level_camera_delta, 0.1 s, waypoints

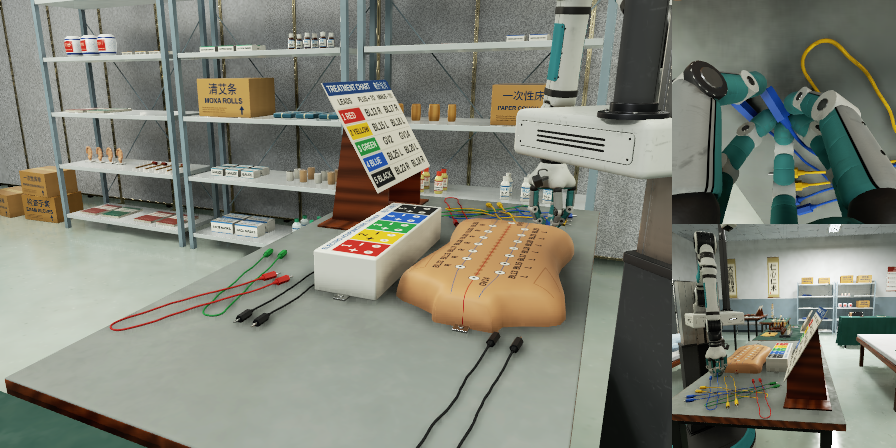R 511 362 1274, 0 100 -2, 5 2 100, 23, tips 0 -36 147, 13 -4 148, 6 9 147, -6 9 147, -13 -4 147. Base. Camera 395, 0 27 96, 100 1 0

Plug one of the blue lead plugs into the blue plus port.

R500500500500500500491t500509497i489503493m494491494r506491494l510504494
